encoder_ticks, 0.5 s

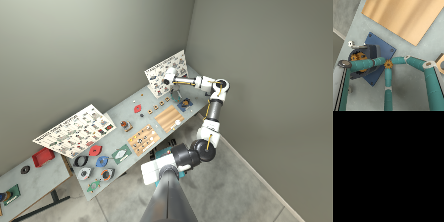R joints 98 46 -106 99 105 -98 33, 499 -288 54, -41 -15 -90, 85 30 -43, 16, tips 0 -14 199, 12 7 199, -13 7 199. Torso joints 313. Base. Camera 87 -25 1013, 34 -12 -93, -33 -94 0
3167,2571,839,3179,3238,930,2420,16,0,-14,199,12,7,199,-13,7,199,313,0,0,2048

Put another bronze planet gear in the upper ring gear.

3244,2827,858,3451,3115,1060,2447,1,0,-10,198,8,2,197,-9,5,198,313,0,0,2048
